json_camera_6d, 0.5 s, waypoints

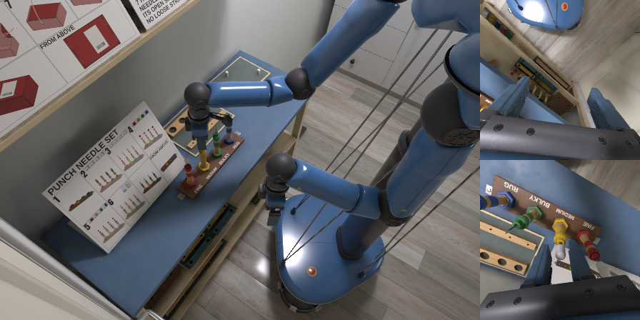R -127 -60 1186, -3 55 83, 3 84 -55, 30. L 94 140 1061, -3 55 83, -1 84 -55, 94. Base. Camera 1143, 3 -55 -84
{"right": {"position": [-0.127, -0.060, 1.186], "rotation": [0.999, -0.011, 0.039, 0.030, 0.835, -0.549], "gripper": 0.030}, "left": {"position": [0.094, 0.140, 1.061], "rotation": [1.000, 0.020, 0.020, -0.006, 0.835, -0.550], "gripper": 0.094}, "base": [0.000, 0.000, 0.000]}

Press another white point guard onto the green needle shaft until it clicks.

{"right": {"position": [-0.119, -0.132, 1.186], "rotation": [0.998, 0.058, -0.001, -0.049, 0.833, -0.551], "gripper": 0.030}, "left": {"position": [0.094, 0.140, 1.061], "rotation": [1.000, 0.020, 0.020, -0.006, 0.835, -0.550], "gripper": 0.094}, "base": [0.000, 0.000, 0.000]}
